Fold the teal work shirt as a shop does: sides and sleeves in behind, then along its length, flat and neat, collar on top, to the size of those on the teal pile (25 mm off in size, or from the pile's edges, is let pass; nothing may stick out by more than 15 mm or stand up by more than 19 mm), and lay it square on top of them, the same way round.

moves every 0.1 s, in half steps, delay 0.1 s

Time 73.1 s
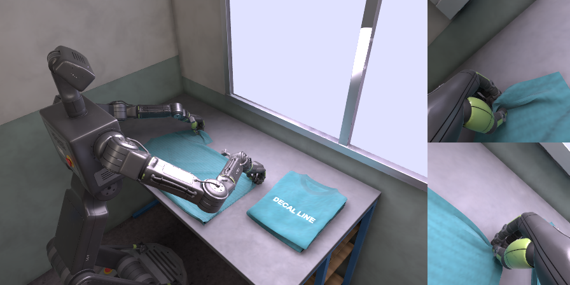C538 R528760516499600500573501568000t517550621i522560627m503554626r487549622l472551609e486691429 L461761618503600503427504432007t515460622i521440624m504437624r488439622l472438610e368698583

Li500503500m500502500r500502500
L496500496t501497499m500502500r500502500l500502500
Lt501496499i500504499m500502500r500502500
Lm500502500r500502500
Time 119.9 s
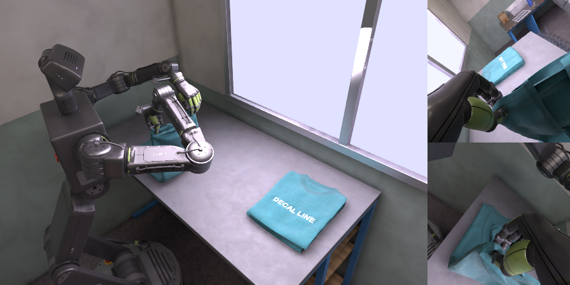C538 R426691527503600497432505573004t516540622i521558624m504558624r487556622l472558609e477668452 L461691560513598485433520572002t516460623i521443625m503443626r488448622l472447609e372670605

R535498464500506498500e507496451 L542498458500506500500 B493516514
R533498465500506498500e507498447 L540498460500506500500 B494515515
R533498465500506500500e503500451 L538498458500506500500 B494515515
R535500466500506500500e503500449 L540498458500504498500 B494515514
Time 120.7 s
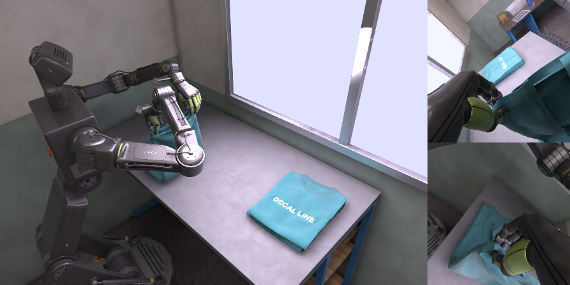C538 R425691527503600497432505573004t516540622i521558624m504558624r487556622l472558609e470668449 L461691560513598485434520572002t516460623i521443625m503443626r488448622l472447609e371669603

R527498473500504500500 L533498465500504498500 B495513513
R525498473498504500500 L531498467500504500500 B495512512
R525498473498504500500 L529498469500504500500 B495511511
R524498475500504498500 L527498471500504500500 B496511510
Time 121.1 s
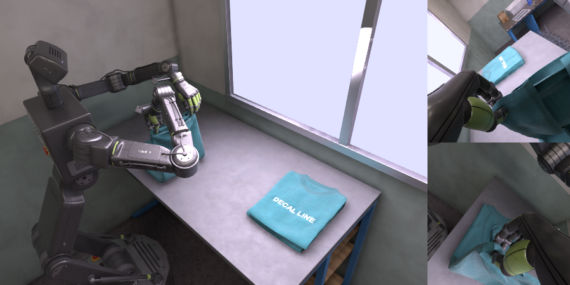C538 R425691527503600496432505573004t516540622i521558624m504558624r487556622l472558609e465668448 L461691560513598486433520572002t516460623i521443625m503443626r488448622l472447609e370667602

R520498478500504498500 L525496473500504498500 B496511509
R518498480500504500500 L522496476500504498500 B496510509
R516498482500504500500 L518498480 B496508508
R513498485 L516498480502502500500 B497507507
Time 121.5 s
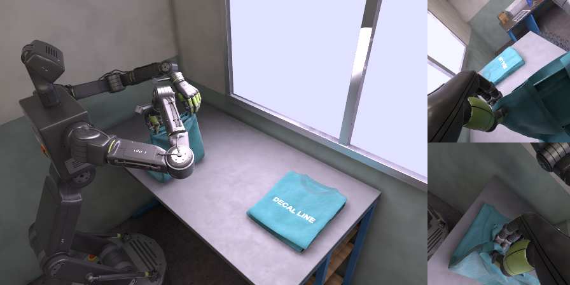C538 R425691527503600496432505573004t516540622i521558624m504558624r487556622l472558609e461668446 L461691560514598485433520572002t516460623i521443625m503443626r488448622l472447609e369666599

R513498487500502500500 L514498482 B498506506
R511498489500502500500 L513498487500502500500 B498506505
R507498491 L509498491 B498505504
R503498494500502500500 L505496491500502498500 B499503503
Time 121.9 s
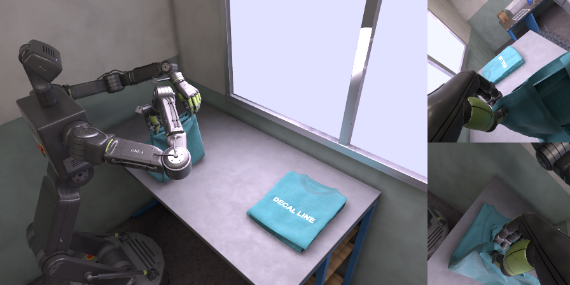C538 R425691527503600497432505573004t516540622i521558624m504558624r487556622l472558609e459668446 L461691560513598486433519572002t516460623i521443625m503443626r488448622l472447609e368665597

R500498496 L502496496 B499502502
R502498496 L502498496
hold
hold
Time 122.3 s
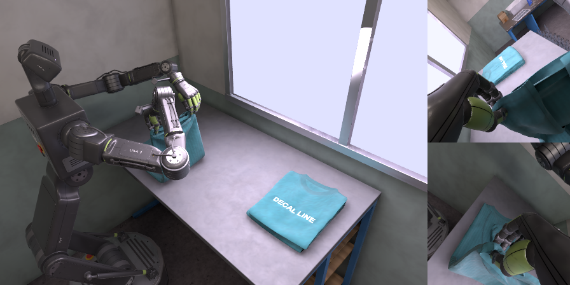C538 R425691527503600497432505573004t516540622i521558624m504558624r487556622l472558609e458667445 L461691560514598486433520572002t516460623i521443625m503443626r488448622l472447609e368665596

hold
hold
hold
hold
hold
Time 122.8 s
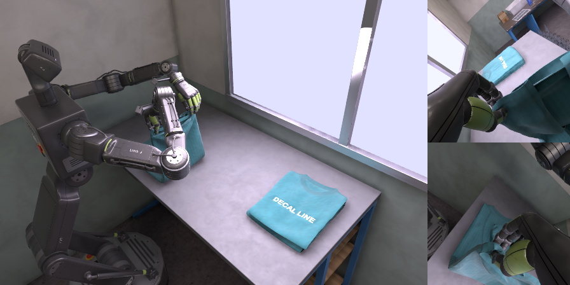C538 R425691527503600497432505573004t516540622i521558624m504558624r487556622l472558609e458667445 L461691560514598486433520572002t516460623i521443625m503443626r488448622l472447609e368665596

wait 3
R496498500
R492498505 L492498505
R487498511 L487498509
R480500518498500498500 L480500518
R474502523 L474502525498500498500
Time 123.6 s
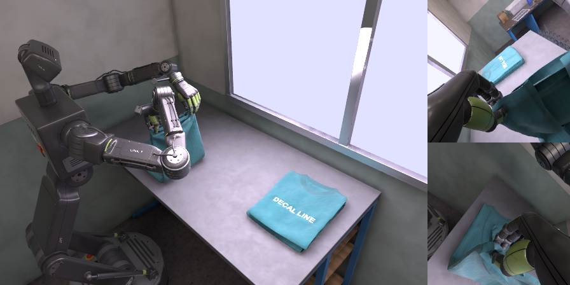C538 R424691528503600497432505573004t516540622i521558624m504558624r487556622l472558609e458668447 L460691561514598486433520572002t516460623i521443625m503443626r488448622l472447609e367665597

R471502527498500498500 L471502527
R467504530498500498500 L467504532498500498500
R465506532498500496500 L467506532498500498500
R465508532 L467508532
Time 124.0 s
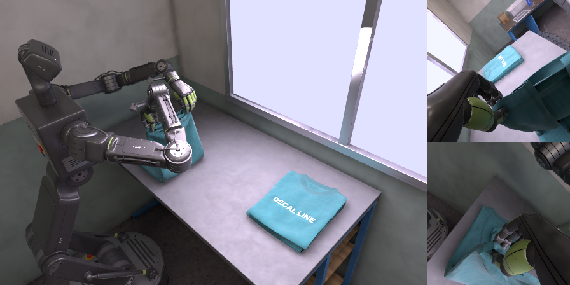C538 R420692533504600495432507573004t516540622i521558624m504558624r487556622l472558609e459668455 L456692566515598485434521572002t516460623i521443625m503443626r488448622l472447609e361668602

R467510532500500498500 L467510532498500498500
R469512529498500498500 L467510532
R469510529498500498500 L467512530498500500500
R469512529498500498500 L469512529498500498500
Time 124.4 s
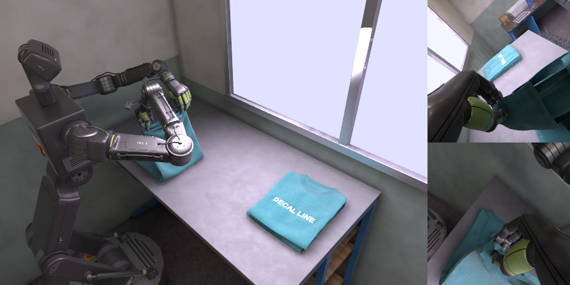C538 R412695541506600493432510573004t516540622i521558624m504558624r487556622l472558609e459670466 L448695574516597483434523571002t516460623i521443625m503443626r488448622l472447609e354672607

R469512529 L471514529498500498500e473510515
R469514527498500498500 L471512527e473506515
R470514525498500496500 L473514527e475510511
R472516525 L473516527498500498500e475514509
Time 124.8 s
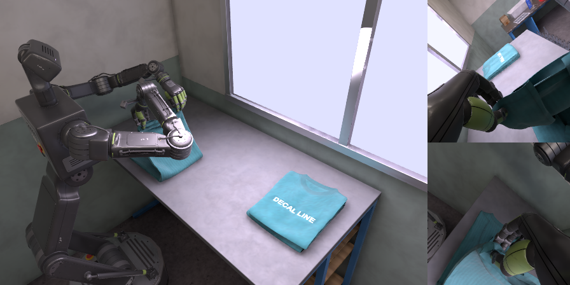C538 R406698547508599491433512573004t516540622i521558624m504558624r487556622l472558609e458671476 L442698581517597482434525571002t516460623i521443625m503443626r488448622l472447609e347674611

R472518525500500498500 L472518525
R472522525498500498500 L474520523498500498500
R472524523 L474524525
R474526523500500498500 L474526525498500498500
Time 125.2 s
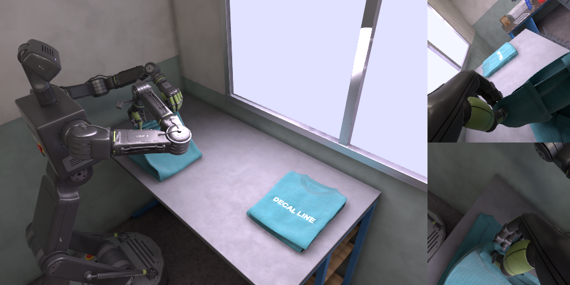C538 R401702552509599490433514573004t516540622i521558624m504558624r487556622l472558609e455672484 L437702586518597481434526571002t516460623i521443625m503443626r488448622l472447609e341678613

R476528523500500498500 L474528523
R474528523498500498500 L476528521
R474530521498500498500 L476530521500500498500
R476532521500500498500 L476532521
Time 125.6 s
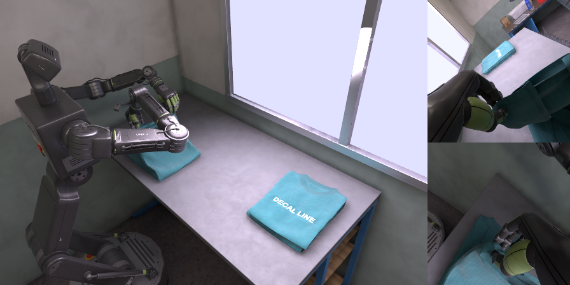C538 R395709559511599488433516572004t516540622i521558624m504558624r487556622l472558609e452675491 L431709592519596480435528570002t516460623i521443625m503443626r488448622l472447609e335682614

R478532520500500498500 L478532522498500498500
R478532518498500498500 L478532520
R478532518 L478532520
R478532518500500498500 L478532520
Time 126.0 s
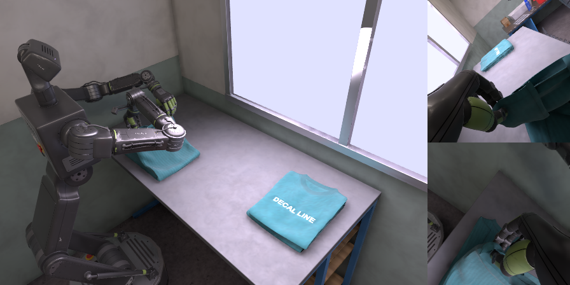C538 R390717563512598486433519572004t516540622i521558624m504558624r487556622l472558609e448679497 L426717597520596478435530570002t516460623i521443625m503443626r488448622l472447609e330686614

R478532518500500498500 L480532518e486506501
R478530518500500498500 L480530518
R480530518498500498500 L480530518
R480532516498500498500 L482532516
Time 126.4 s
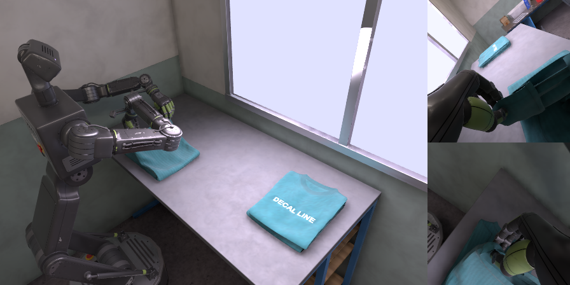C538 R385724568514598485433520572004t516540622i521558624m504558624r487556622l472558609e443682502 L421724602520596478435529570002t516460623i521443625m503443626r488448622l472447609e327688614

R480532516500500498500 L482532516
R482532516500500498500e480508520 L482532516
R482534516498500498500 L482534516
R482536516498500498500 L482534516
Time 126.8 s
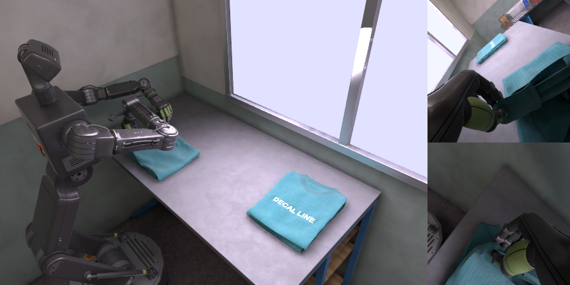C538 R381732573515597483434522571004t516540622i521558624m504558624r487556622l472558609e439685507 L417732606520596478435529570002t516460623i521443625m503443626r488448622l472447609e324690613

R481534514500500498500 L482534516
R483534514500500498500 L484534516
R483536514 L485536514
R483536514 L485536514
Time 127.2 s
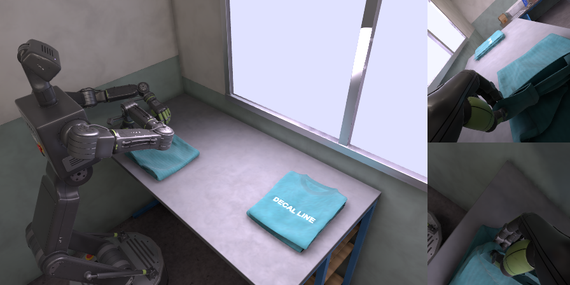C538 R377740576517597482434525571004t516540622i521558624m504558624r487556622l472558609e433688511 L413740610520596478435530570002t516460623i521443625m503443626r488448622l472447609e323693612

R485536514 L485534514502498498500
R485534512 L485534512t500492497
R487530509 L487530509
R489526507 L491524507
